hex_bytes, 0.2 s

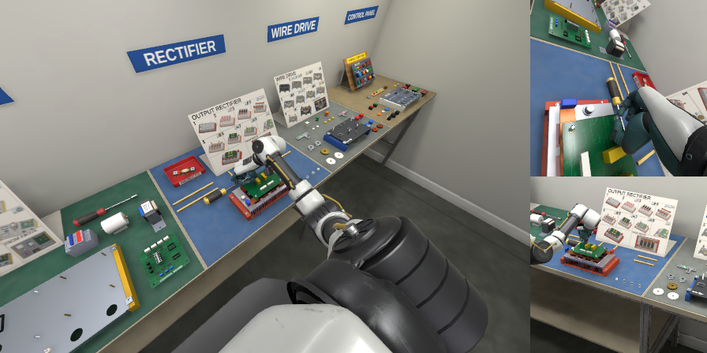R -91 619 515, -8 100 -1, -100 -9 -2, 1, tips 18 35 106, 18 58 108, 6 43 71, -10 40 64, -21 39 57. Base. Head -40 48. Camera 699, 0 74 67, 100 0 0

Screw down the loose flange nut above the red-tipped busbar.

7F77DF80381D7A3C7EFFF8057DC81380281A8138018017E38018007E480C8007ED800800800800800
